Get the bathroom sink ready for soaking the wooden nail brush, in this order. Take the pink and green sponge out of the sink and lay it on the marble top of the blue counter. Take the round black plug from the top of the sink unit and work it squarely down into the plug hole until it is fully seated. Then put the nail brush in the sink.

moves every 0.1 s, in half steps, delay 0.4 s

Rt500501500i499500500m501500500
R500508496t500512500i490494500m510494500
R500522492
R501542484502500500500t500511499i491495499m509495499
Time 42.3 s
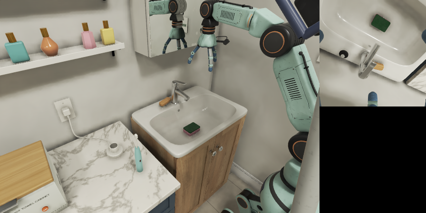C533 R555586479500600500421500439142t500418647i571541647m429541647e600540407

R501566476t500507499i491495499m509495499
R500582470504500502500t500506500i490495500m510495500
R498590468t500505500i496497500m504497500
R500592468504500500500t500506500i495497500m505497500
R500596466t500503500i499499500m501499500
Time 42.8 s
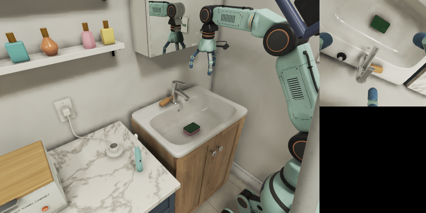C533 R555593476501600500420501439122t500431647i560534647m440534647e601538404

R498594466502500502500t500505501i486492500m514492500
R498594468504502502500t500502500i498499500m502499500
R498594470t500503500i495497500m505497500
R497598476504500500500i505503500m495503500
R491598487
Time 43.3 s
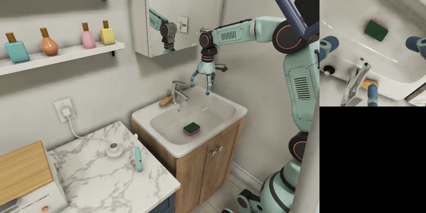C533 R555618467500600503421502439104t500439647i552530647m448530647e603534397

R488600495504500502500
R484600505504500502500
R483596513504500500500
R479592521504500500500
R478582527504500502500
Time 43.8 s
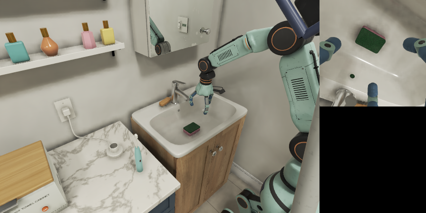C533 R554645461500600506420503440098t500442647i549528647m451528647e600536399

R482564525
R487546519
R493526512502500502500
hold
hold
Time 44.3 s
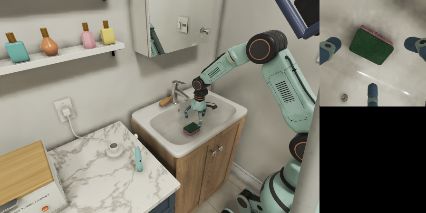C533 R549669466499600509420505440100t500442647i550529647m450529647e590546410

hold
hold
R498514504
R496528508
R495538510502502498500
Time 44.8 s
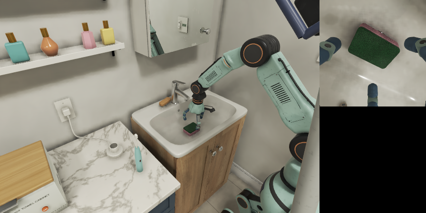C533 R547674468498599510420505440100t500442647i550529647m450529647e588551414

R496544508
R496544506
R498540504
R498534502
R500528502
R500516500
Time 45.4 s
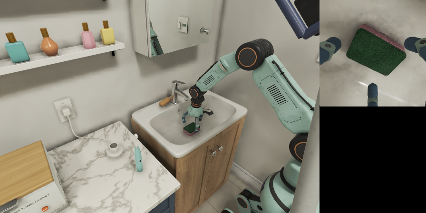C533 R546681470499599511420506441100t500442647i550529647m450529647e585556418

hold
hold
hold
Rt500507500i495497500m505497500
Rt500513500i490494500m510494500
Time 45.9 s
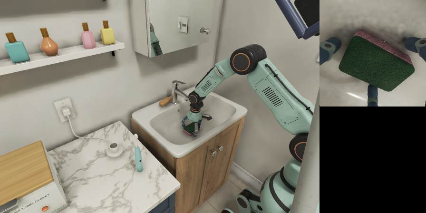C533 R546690471499599511420506441100t500442647i550529647m450529647e582561421

Rt500512500i490494500m510494500
Ri490494500m510494500
Rt500511500i490494500m510494500
Rt500507500i493496500m507496500
Rt500513497i484491496m516491496
Rt500526492i468482487m532482487
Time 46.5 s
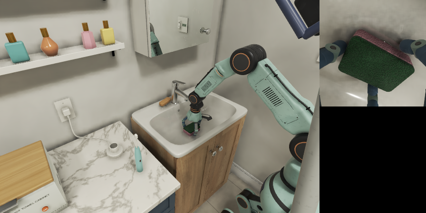C533 R546690471499599511420506441081t500453647i543524647m457524647e582561421

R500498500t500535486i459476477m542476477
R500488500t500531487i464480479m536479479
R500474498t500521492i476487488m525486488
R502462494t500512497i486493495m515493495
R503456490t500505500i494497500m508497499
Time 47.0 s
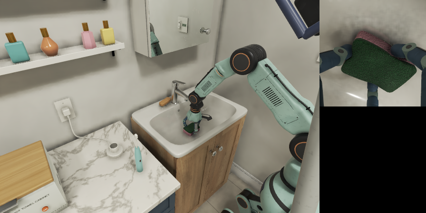C533 R546690471499599511420506441052t500465645i529517645m470517645e582561421

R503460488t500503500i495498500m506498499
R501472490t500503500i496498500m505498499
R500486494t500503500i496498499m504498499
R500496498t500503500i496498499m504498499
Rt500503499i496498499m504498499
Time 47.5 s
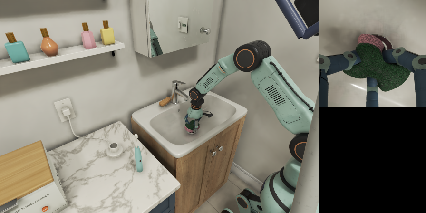C533 R546682469499599511420506441031t500476644i520511644m479511644e584556417

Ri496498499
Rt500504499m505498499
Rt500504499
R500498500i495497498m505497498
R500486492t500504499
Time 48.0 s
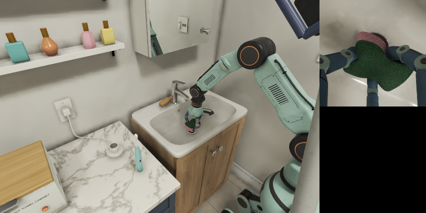C533 R547678468499599511420506441044t500471647i526515647m473515647e586553415

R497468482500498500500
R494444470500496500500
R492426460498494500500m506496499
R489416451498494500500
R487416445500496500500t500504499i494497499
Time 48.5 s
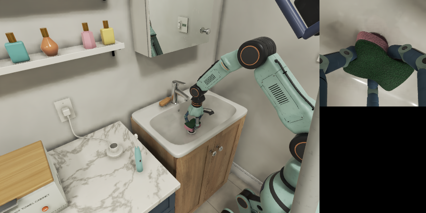C533 R547677467499599511420506441050t500469648i529517648m471517648e586552415

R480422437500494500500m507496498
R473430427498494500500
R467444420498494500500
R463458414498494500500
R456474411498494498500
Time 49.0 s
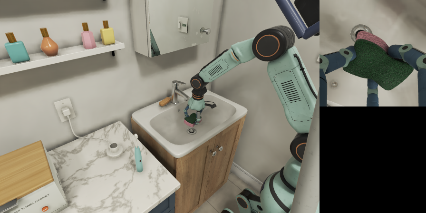C533 R544658456498599511422506437051t500469648i529517648m469517648e592540402

R454488409498494498500
R452494409498494500500
R452496407498494502500
R452498407498494500500
R450500407500494500500
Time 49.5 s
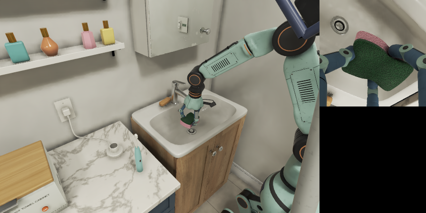C533 R535644434498599511426506433052t500468648i530517648m470517648e597533390

R450500407
R452500407498496500500
R452500409498494500500
R450500407498494502500
R452498409498494502500
